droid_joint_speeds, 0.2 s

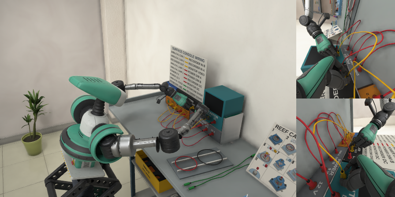R joints 120 38 -97 68 121 -41 -88, 764 -136 132, 74 1 -67, -2 100 -1, 13, tips 16 27 125, 15 67 126, 6 43 74, -10 40 66, -21 39 60. L joints 116 29 -90 74 98 -42 -60, 733 25 127, 70 1 -71, -1 100 0, 0, tips 15 -37 124, 16 -55 126, 6 -44 73, -10 -40 65, -21 -39 59. Torso joints 129. Base. Camera -226 -1228 948, 42 80 -43, 89 -46 0

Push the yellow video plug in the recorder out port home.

[0.00, 0.00, 0.00, -0.01, 0.00, 0.00, -0.01, 0.87, 0.000, 0.000, 0.000, 0.000, 0.000, 0.000, 0.000, 0.000, 0.000, 0.000, 0.000, 0.000, 0.000, 0.000, 0.000, -0.02, -0.05, 0.03, -0.12, 0.05, -0.03, -0.10, 1.00, -0.005, -0.016, 0.000, 0.000, 0.017, 0.000, 0.000, 0.000, 0.000, 0.000, 0.000, 0.000, 0.005, 0.005, -0.005, 0.000, 0.000, 0.000, 0.00]
